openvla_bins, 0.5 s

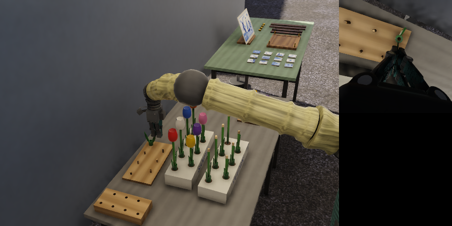R -62 99 1648, 5 85 53, 36 -51 78, 3. Base. Camera 1043, -5 -85 -53

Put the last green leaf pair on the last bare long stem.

126 94 107 128 117 121 0 128 128 128
